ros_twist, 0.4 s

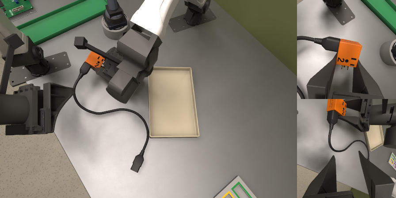R 261 -222 148, -1 62 -79, 42 72 56, 56. L 171 -113 76, -52 -33 -79, -65 75 12, 39. Camera 508 -130 578, -32 20 -93, 41 91 6

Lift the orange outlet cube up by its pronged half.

right_twist: {linear: {x: -0.137, y: 0.078, z: -0.013}, angular: {x: 0.67, y: 0.24, z: -0.44}}
right_gripper: {position: 0.053}
left_twist: {linear: {x: 0.034, y: 0.031, z: 0.059}, angular: {x: -0.29, y: 0.60, z: 0.20}}
left_gripper: {position: 0.029}
